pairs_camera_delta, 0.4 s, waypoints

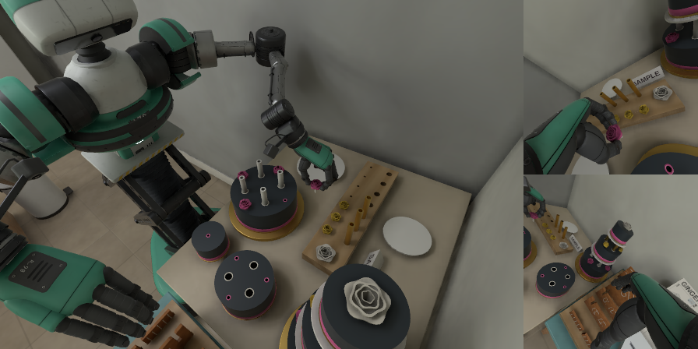R -211 179 369, 11 70 71, 96 9 -25, 96, tips 15 -12 123, 21 106 124, 4 106 125, -13 107 122, -28 104 102. L 150 23 710, 11 69 71, -92 -20 34, 26, tips 15 -26 124, 24 -66 125, 7 -67 125, -10 -41 58, -21 -40 53. Base. Camera 678, -11 -69 -71

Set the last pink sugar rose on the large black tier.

R: position x=+0 y=+0 z=+0 rotation rx=+0.1 ry=+0.2 rz=+0.4 thumb thumb_x=+0 thumb_y=+0 thumb_z=+0 | L: position x=-78 y=+9 z=-17 rotation rx=+0.3 ry=+0.0 rz=+0.0 grip=-15 thumb thumb_x=+1 thumb_y=-11 thumb_z=-3 index index_x=-1 index_y=+6 index_z=-1 middle middle_x=+0 middle_y=+6 middle_z=-2 ring ring_x=-1 ring_y=-1 ring_z=-1 little little_x=+0 little_y=-1 little_z=-2 | base forward=+0 left=+0 turn_left=+0.0
